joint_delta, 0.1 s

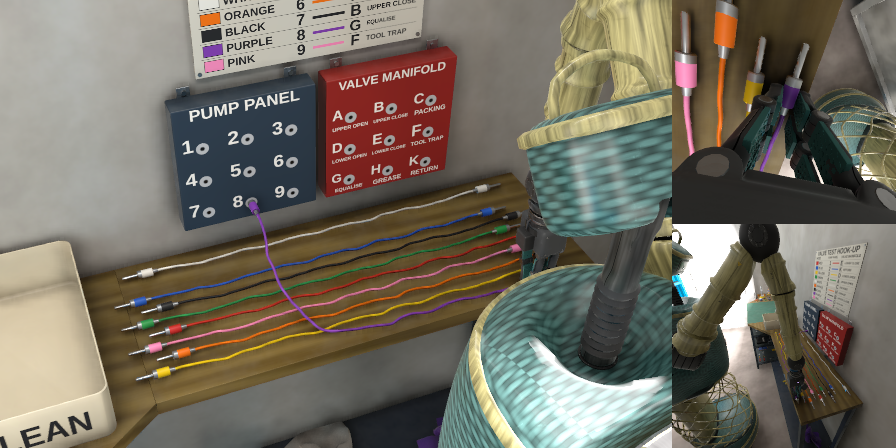R joints 142 11 -17 131 -5 -9 85, 509 -398 819, -1 -5 -100, -98 17 1, 14. Torso joints 589. Base. Camera -369 601 2007, 65 -40 -64, -52 -86 1

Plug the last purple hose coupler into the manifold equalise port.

R513496499501502488499486 B500500500
